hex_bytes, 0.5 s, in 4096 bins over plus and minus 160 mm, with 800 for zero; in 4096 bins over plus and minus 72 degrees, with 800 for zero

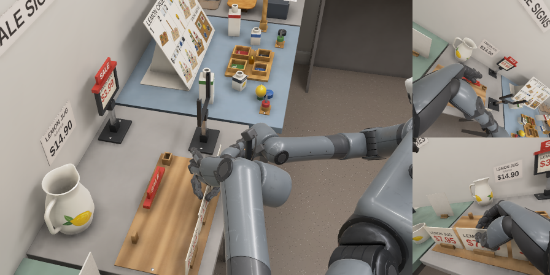R -8 977 774, -29 59 -75, -96 -15 26, 4, tips 18 39 121, 25 58 123, 6 60 124, -14 63 121. L 25 739 716, 12 36 93, 93 -37 3, 96, tips 17 13 122, 29 -106 123, 6 -107 125, -18 -107 121. Camera 1059, 0 70 71, 100 1 0

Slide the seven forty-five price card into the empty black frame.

800800800800800800FFF7FB84680C7FB7A27FD8007948048067B5801800800800800800800000800800800800800800800800800800800800
